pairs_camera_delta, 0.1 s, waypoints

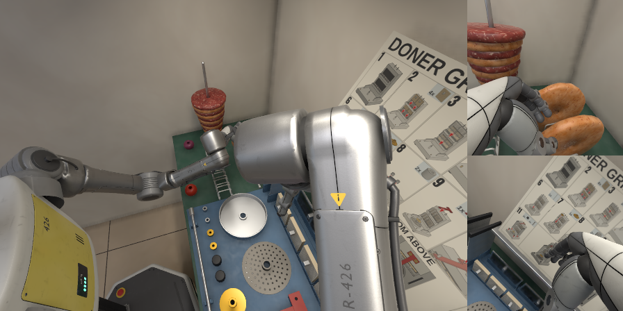R 142 76 441, 4 66 75, 88 -37 28, 104, tips 9 -10 133, 25 112 135, 7 113 135, -11 113 131. L 38 -66 1009, 65 35 67, 29 70 -65, 33, tips 15 -26 134, 25 -75 135, 7 -75 135, -11 -76 132. Base. Camera 899, -4 -66 -75

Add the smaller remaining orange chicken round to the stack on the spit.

R: position x=+0 y=+0 z=+0 thumb thumb_x=+0 thumb_y=+0 thumb_z=+0 middle middle_x=+0 middle_y=+0 middle_z=+0 ring ring_x=+0 ring_y=+0 ring_z=+0 | L: position x=+21 y=+12 z=+22 rotation rx=-0.1 ry=+0.1 rz=+0.6 grip=-1 thumb thumb_x=+0 thumb_y=-2 thumb_z=+0 index index_x=+0 index_y=+0 index_z=+0 ring ring_x=+0 ring_y=+0 ring_z=+0 | base forward=+0 left=+0 turn_left=+0.0
